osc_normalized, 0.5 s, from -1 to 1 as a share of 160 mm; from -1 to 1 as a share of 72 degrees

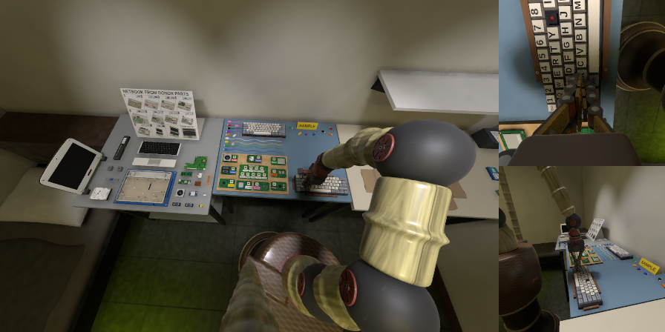R 458 85 47, 0 0 -100, -92 -40 0, 0. Base. Camera 29 221 916, 40 21 -89, 46 -89 0

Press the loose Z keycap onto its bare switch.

[0.017, 0.011, 0.102, 0.000, 0.000, 0.000, 0.70, 0.000, 0.000, 0.000]
